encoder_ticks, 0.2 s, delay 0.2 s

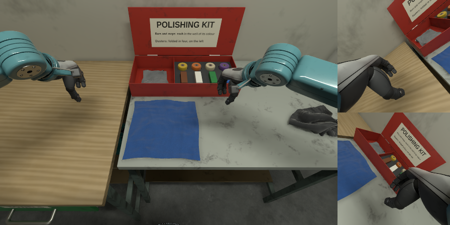R joints 76 49 -75 110 49 -68 50, 539 -192 945, 0 0 -100, 97 22 0, 32, tips 15 23 124, 21 70 126, 4 70 125. L joints 76 60 -70 115 48 -78 64, 531 289 978, 1 0 -100, -99 -17 -1, 50, tips 15 -14 124, 21 -79 125, 4 -79 125. Torso joints 304. Base. Head 0 52. Camera 145 0 1353, 62 0 -78, 0 -100 0
2910,2610,1198,3299,2604,1274,2618,32,15,23,124,21,70,126,4,70,125,2917,2732,1248,3352,2593,1162,2779,50,15,-14,124,21,-79,125,4,-79,125,304,0,0,2048,2049,2636

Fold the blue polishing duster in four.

2875,2528,1179,3330,2500,1193,2755,41,15,20,124,21,74,126,4,74,125,2874,2639,1217,3381,2517,1145,2825,49,15,-14,124,21,-79,126,4,-79,125,304,0,0,2048,2049,2636
